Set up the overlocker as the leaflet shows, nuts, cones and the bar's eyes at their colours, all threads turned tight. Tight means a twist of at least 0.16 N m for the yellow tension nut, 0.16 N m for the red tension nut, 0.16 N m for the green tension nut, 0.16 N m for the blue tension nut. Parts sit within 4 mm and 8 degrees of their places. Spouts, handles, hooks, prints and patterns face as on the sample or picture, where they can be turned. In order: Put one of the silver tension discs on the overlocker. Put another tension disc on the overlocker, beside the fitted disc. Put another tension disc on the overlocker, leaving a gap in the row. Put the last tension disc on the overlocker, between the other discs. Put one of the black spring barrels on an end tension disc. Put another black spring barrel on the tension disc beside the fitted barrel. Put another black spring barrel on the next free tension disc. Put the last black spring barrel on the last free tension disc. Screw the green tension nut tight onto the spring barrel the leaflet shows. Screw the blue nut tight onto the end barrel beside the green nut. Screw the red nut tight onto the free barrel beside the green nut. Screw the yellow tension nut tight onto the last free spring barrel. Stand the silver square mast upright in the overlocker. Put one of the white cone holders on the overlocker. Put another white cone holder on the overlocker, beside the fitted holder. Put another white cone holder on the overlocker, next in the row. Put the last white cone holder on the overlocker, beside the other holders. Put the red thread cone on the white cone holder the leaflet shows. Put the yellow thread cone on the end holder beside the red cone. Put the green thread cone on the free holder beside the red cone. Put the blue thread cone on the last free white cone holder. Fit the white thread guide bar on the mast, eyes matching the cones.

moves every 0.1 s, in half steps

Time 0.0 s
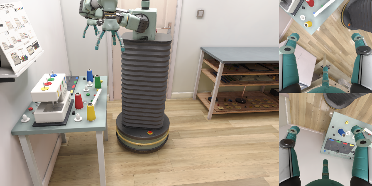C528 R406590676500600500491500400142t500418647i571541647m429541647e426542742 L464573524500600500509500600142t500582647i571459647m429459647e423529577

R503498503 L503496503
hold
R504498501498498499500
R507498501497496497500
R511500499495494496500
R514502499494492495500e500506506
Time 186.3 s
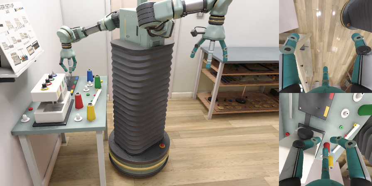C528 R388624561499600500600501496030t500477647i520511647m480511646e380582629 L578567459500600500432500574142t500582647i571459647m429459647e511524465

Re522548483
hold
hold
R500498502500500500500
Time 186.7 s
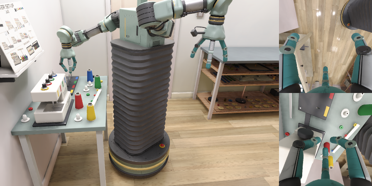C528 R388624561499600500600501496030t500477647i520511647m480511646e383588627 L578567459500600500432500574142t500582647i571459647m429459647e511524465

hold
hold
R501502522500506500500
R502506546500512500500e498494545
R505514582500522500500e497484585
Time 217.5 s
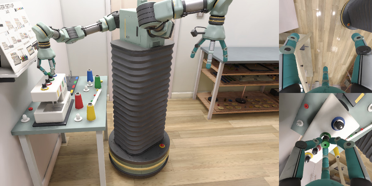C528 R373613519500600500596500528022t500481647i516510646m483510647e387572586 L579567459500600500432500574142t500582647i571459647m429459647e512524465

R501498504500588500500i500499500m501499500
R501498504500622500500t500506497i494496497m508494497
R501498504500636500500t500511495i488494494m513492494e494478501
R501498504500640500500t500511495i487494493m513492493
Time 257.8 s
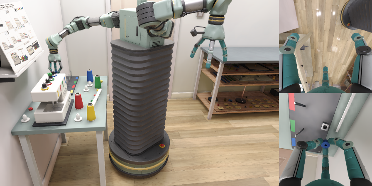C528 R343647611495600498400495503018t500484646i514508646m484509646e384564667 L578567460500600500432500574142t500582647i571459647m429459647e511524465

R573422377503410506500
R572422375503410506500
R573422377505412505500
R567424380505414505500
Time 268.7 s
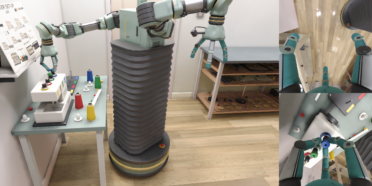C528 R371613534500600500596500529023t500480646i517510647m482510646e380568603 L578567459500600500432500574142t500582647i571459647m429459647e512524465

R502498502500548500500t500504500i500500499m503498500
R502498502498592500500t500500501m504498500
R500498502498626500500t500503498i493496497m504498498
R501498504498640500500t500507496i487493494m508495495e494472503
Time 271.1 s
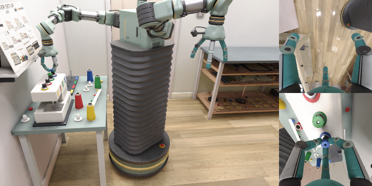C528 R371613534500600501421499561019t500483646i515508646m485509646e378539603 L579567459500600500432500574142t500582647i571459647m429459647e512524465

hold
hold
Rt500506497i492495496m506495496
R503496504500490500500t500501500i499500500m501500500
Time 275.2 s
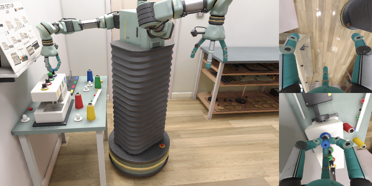C528 R371613534500600500576500435019t500483646i516508646m485509646e378561604 L579567459500600500432500574142t500582647i571459647m429459647e512524465

R501496504498644500500
R501496504498644500500i483493491
R501496504500644500500
R501496504500644500500
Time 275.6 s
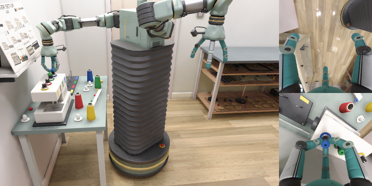C528 R371613534500600500505500400019t500483646i516509646m485509647e377556605 L578567459500600500432500574142t500582647i571459647m429459647e512524465

R500496502500646500500
R500496502500646500500
R501496504498646500500
R501496504498644500500
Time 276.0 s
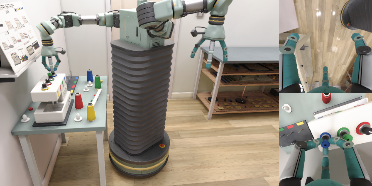C528 R371613534500600500430500428019t500483646i515509646m485509647e377550604 L579567459500600500432500574142t500582647i571459647m429459647e512524465

R501496504498644500500
R501496504500644500500
R501496504500644500500m516489490
R501496504500644500500
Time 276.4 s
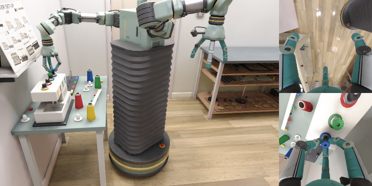C528 R371613534500600500400500501019t500483646i515509646m485509647e378544604 L578567459500600500432500574142t500582647i571459647m429459647e512524465

R501496504500638500500
R501496504500600500500
hold
hold
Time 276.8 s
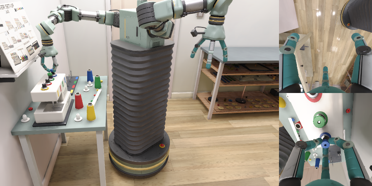C528 R371613534500600500420500560019t500483646i515509646m485509646e378539603 L578567459500600500432500574142t500582647i571459647m429459647e512524465

hold
hold
Rt500509496i487495494m512492494
R501496504500490500500t500503499i496498498m504497498
R501496504500454500500t500499500i501500500m499500500
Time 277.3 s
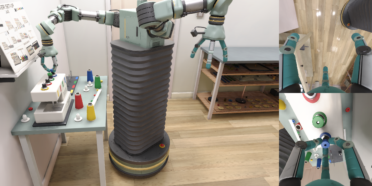C528 R371613534500600500420500560019t500482646i516509646m484509647e378539603 L578567459500600500432500574142t500582647i571459647m429459647e512524465

R501496504500410500500t500498500i502501500m498501500
R501498504500376500500t500497500i503502500m498502500
R501498504500360500500t500497500m498502500
R501498504500356500500i502501500
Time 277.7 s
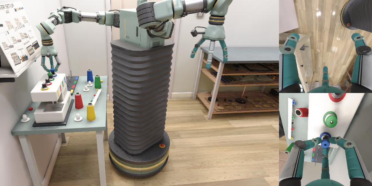C528 R371613534500600500400500507026t500479647i518510647m482510647e378543604 L579567459500600500432500574142t500582647i571459647m429459647e512524465

R501498504500354500500m498501500
R501498504500354500500t500499500i501501500
R501498504500356500500
R502498502500356500500
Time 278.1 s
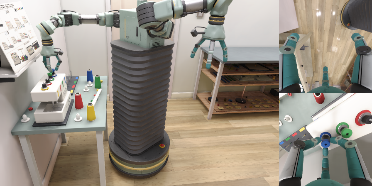C528 R371613534500600500427500431029t500477647i520511647m480511647e377549605 L578567459500600500432500574142t500582647i571459647m429459647e512524465

R502498502500356500500
R502498502500354500500e503546494
R500498502500354500500
R501498504500356500500
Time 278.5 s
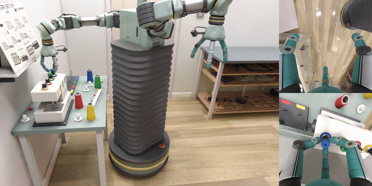C528 R371613534500600500500500400029t500477647i520512647m480511647e377555605 L579567459500600500432500574142t500582647i571459647m429459647e512524465

R501498504500356500500
R500496502500356500500
R502498502500354500500
R500498502500356500500
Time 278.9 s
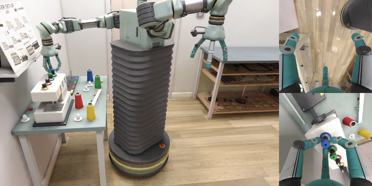C528 R371613534500600500573500432029t500477647i520512647m480511647e378561604 L578567459500600500432500574142t500582647i571459647m429459647e512524465

R501498504500356500500
R501498504500356500500e510542487
R501498504500362500500
R502498502500400500500
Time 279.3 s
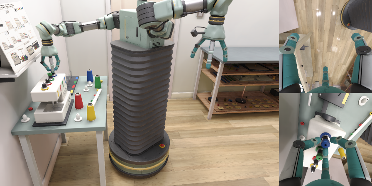C528 R371613534500600500600500506029t500477647i520512647m480511647e379567603 L578567459500600500432500574142t500582647i571459647m429459647e512524465

R502498502500444500500
hold
R501498504
hold
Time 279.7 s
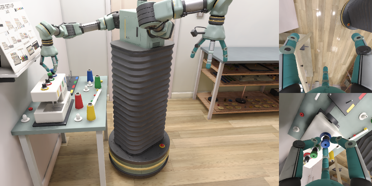C528 R371613534500600500595500530029t500477647i520512647m480511647e380569603 L578567459500600500432500574142t500582647i571459647m429459647e512524465

hold
R501496504t500505500i496497500m505497500
R501494504500504500500
Rt500505500i496497500m505497500
R501496504498512500500t500505500i495497500
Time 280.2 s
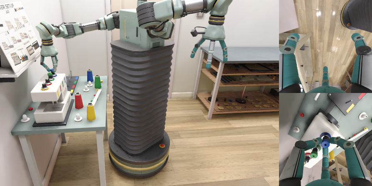C528 R371613534500600500596500529022t500481647i517509647m483509648e379568603 L578567459500600500432500574142t500582647i571459647m429459647e512524465

R499496504498548500500t500503499i497498499m505498498
R501498504500590502500t500507496i491495495m511494494
R500498502500624500500t500509495i487493493m514491492
R500496502500640500500i488494493
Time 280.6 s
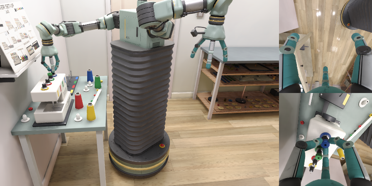C528 R371613534500600500600500490019t500482646i516508647m485509647e379565604 L578567459500600500432500574142t500582647i571459647m429459647e512524465

R498496502498644500500t500510496i487493493m514491492
R499496504500646500500t500511495i485493492m515490491e496468501
R499496504500644500500t500512494i483492491m517489490
R499496504500644500500m516488490
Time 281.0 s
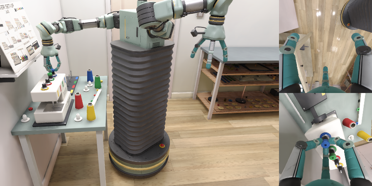C528 R371613534500600500561500421019t500483646i516509646m485510647e378559605 L579567459500600500432500574142t500582647i571459647m429459647e512524465

R499496504500644500500
R499496504500646500500
R499496504500646500500
R499496504500644500500
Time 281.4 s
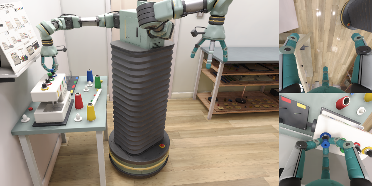C528 R371613534500600500484500401019t500483646i515509646m485510647e377553605 L579567459500600500432500574142t500582647i571459647m429459647e512524465

R499496504500644502500e501474496
R499496504500644502500
R501496504500644500500
R501496504498644500500
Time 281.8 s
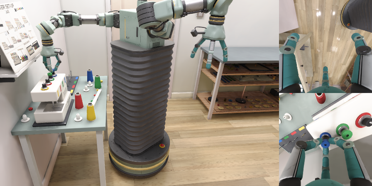C528 R371613534500600500417500444019t500483646i516509646m486509646e377548605 L578567459500600500432500574142t500582647i571459647m429459647e512524465

R501496504498644500500
R501496504500644500500
R501496504500646500500m515488491
R501496504500638500500
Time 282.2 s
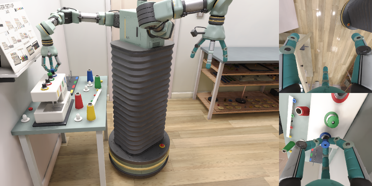C528 R371613534500600500402500521019t500483646i515508646m485509647e378543604 L578567459500600500432500574142t500582647i571459647m429459647e512524465

R501496504500600500500
hold
R501496504500520500500t500511495i486493492m513490492
Rt500510496i488494494m511491494
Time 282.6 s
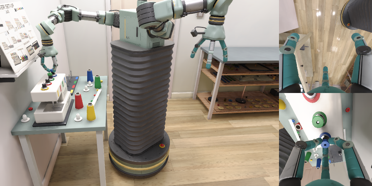C528 R371613534500600500421500561019t500482646i515508646m485508647e378539603 L578567459500600500432500574142t500582647i571459647m429459647e512524465

Rt500509496i489495494m510491494
hold
Rt500505498i494497497m506496497
R501496504500498500500t500501500i499500500m501500500
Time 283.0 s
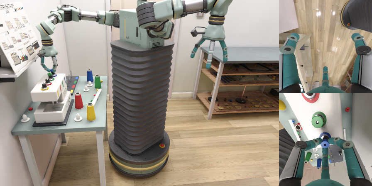C528 R371613534500600500421500561019t500482646i515508646m484508647e378539603 L578567459500600500432500574142t500582647i571459647m429459647e512524465

R501496504500472500500t500499500i501501500m499501500
R501496504500430500500t500497500i502501500m498501500
R501498504500390500500t500496499i503502499m497502499
R501498504500366500500
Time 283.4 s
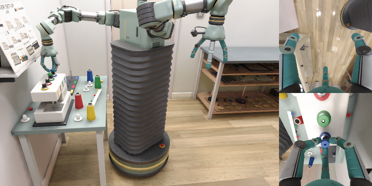C528 R371613534500600500406500535025t500478647i517510646m482509647e378541604 L579567459500600500432500574142t500582647i571459647m429459647e512524465

R501498504500358500500i502501500
R501498504500356500500m498501500
R503498504500356500500m499501500
R502498502500354500500i501501500
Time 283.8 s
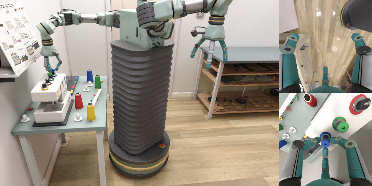C528 R371613534500600500410500457029t500477646i519511646m480511646e377547605 L578567459500600500432500574142t500582647i571459647m429459647e512524465

R502498502500354500500
R500498502500354500500
R500498502500356500500
R501498504500356500500
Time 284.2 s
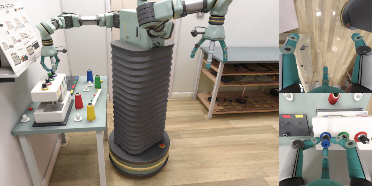C528 R371613534500600500470500405030t500477646i520512646m480511646e377553605 L578567459500600500432500574142t500582647i571459647m429459647e512524465

R500498502500356500500
R500498502500356500500
R502498502500356500500e507544489
R503498504500356500500
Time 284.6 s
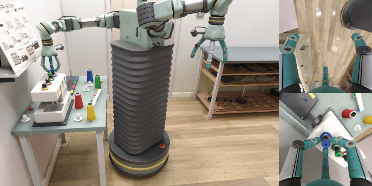C528 R371613534500600500549500413030t500477646i520512646m480511646e378558605 L578567459500600500432500574142t500582647i571459647m429459647e512524465

R503498504500354500500
R501498504500354500500
R500498502500354500500
R500498502500356500500
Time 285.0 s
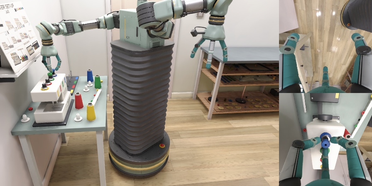C528 R371613534500600500597500476030t500477646i520512646m480511646e379564604 L578567459500600500432500574142t500582647i571459647m429459647e512524465

R500498502500380500500
R501498504500424500500
hold
hold
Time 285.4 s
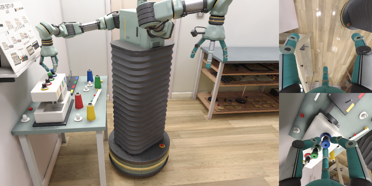C528 R371613534500600500596500529030t500477646i520512646m480511646e379568603 L578567459500600500432500574142t500582647i571459647m429459647e512524465

hold
hold
R502496502t500503500i497498500m503498500
Ri496498500m504498500
R502496502498502502500t500504500m504498500
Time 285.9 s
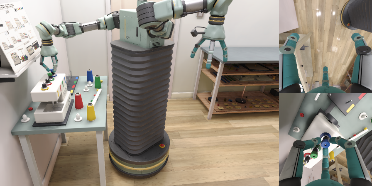C528 R371613534500600500596500529025t500479646i518510646m482510647e379568603 L578567459500600500432500574142t500582647i571459647m429459647e512524465

R500498502498510502500t500504500i496498500m504498500
R501498504498548500500i496498500m504498500
R501498504500592500500t500504501i501500500m501500500e498486498
R501498504500626500500t500503499i494497497m506496497
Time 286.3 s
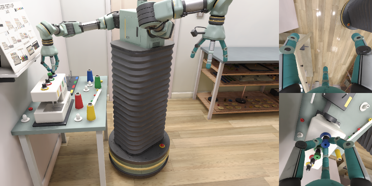C528 R371613534500600500600500500022t500482647i517509647m484510647e379566604 L579567459500600500432500574142t500582647i571459647m429459647e512524465

R500498502500640500500t500508496i488494494m512492493
R500498502500644500500t500511493i483491490m517489489
R500498502498644500500i484492491m516490490
R501496504498644500500
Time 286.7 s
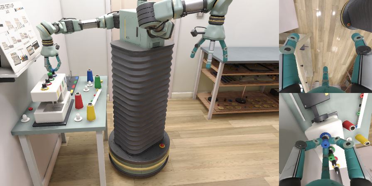C528 R371613534499600500569500428019t500483645i516508646m485509646e378561604 L578567459500600500432500574142t500582647i571459647m429459647e512524465

R499496504498644500500m515490492
R499496504498644498500t500510495i484494492
R499496504500644498500
R499496504500646500500
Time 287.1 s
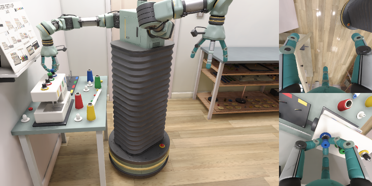C528 R371613534500600500495500400019t500483645i516508646m485509646e377555605 L579567459500600500432500574142t500582647i571459647m429459647e512524465

R498496502500646500500e501470494
R498496502500646500500
R501496504498644500500
R501496504500644500500
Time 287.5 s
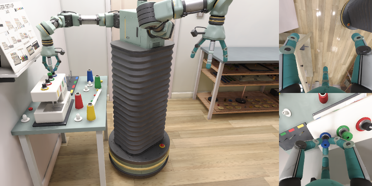C528 R371613534500600500424500436019t500482645i516508646m485509646e377550605 L579567459500600500432500574142t500582647i571459647m429459647e512524465

R501496504500644500500
R501496504500644500500
R501496504498644500500
R501496504498644500500
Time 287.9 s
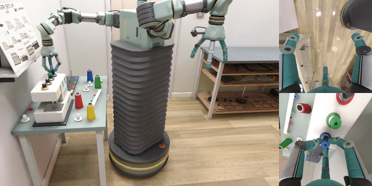C528 R371613534500600500401500511019t500482645i516508646m485509646e378543604 L578567459500600500432500574142t500582647i571459647m429459647e512524465

R501496504498638500500
R501496504500600500500
hold
R501496504500520500500t500511495i484495492m515490491
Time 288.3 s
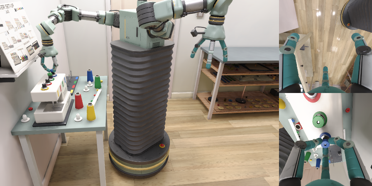C528 R371613534500600500420500560019t500482645i516508646m485509646e378539603 L578567459500600500432500574142t500582647i571459647m429459647e512524465

hold
hold
hold
R501496504500498500500t500506498i492497497m508495496
R501496504500490500500t500501500i500499500m501500500
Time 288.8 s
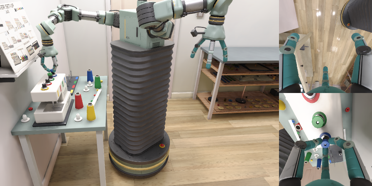C528 R371613534500600500421500561019t500482646i516508646m485508646e378539603 L578567459500600500432500574142t500582647i571459647m429459647e512524465

R501496504500452500500t500499500i501501500m499501500
R501498504500408500500t500498500i502502500m498501500
R501498504500374500500t500498499m498501499
R501498504500360500500
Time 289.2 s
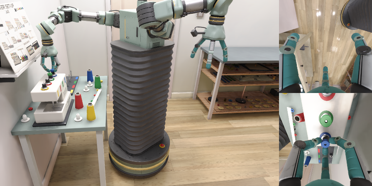C528 R371613534500600500403500526024t500479646i518510646m483509646e378542604 L579567459500600500432500574142t500582647i571459647m429459647e512524465

R501498504500356500500
R501498504500356500500i501500500m498502500
R500498502500356500500t500499501i501501500
R500498502500356500500i501500500
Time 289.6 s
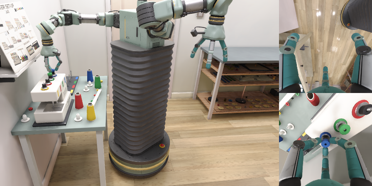C528 R371613534500600500415500448027t500479645i518510646m481511646e377547605 L578567459500600500432500574142t500582647i571459647m429459647e512524465

R502498502500356500500t500499501i501501500
R502498502500356500500t500499500e501542496
R502498502500354500500t500499500i501501500
R501500504500354500500
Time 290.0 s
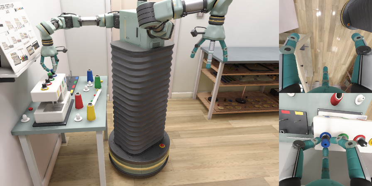C528 R371613534500600500480500402029t500477646i519511646m480511646e377554605 L579567459500600500432500574142t500582647i571459647m429459647e512524465

R501496504500354500500
R501496504500356502500
R500498502500356502500
R502498502500356502500
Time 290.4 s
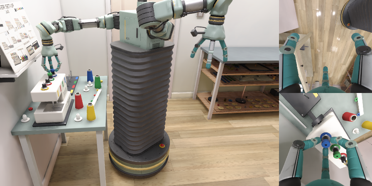C528 R371613534500600500558500418030t500477646i520512646m480511646e377559605 L578567459500600500432500574142t500582647i571459647m429459647e512524466

R500498502500356500500e510544485
R501498504500354500500
R501498504500354500500
R501500504500362502500
